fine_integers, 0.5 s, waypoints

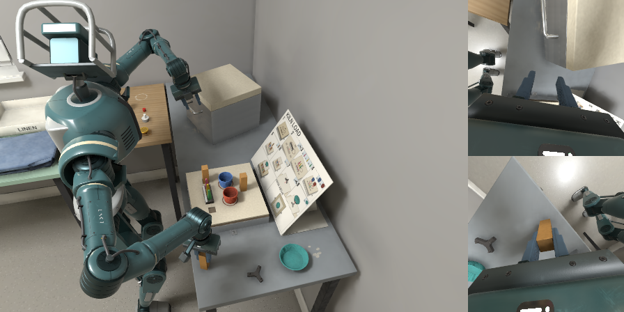R 313 -365 65, 1 0 -100, -88 48 -1, 25. L 372 227 270, 24 23 -94, 97 4 26, 43. Base. Camera 289 -915 1038, 16 71 -69, 97 -22 0
31270,-36544,6547,-15956,26959,-38,2463,37238,22749,27035,20971,22539,5297,4263,0,0,0

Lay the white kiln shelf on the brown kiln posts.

32532,-32778,10543,-17514,26060,-29,13,37659,30695,28259,19949,21917,6631,4874,-5,3,-1
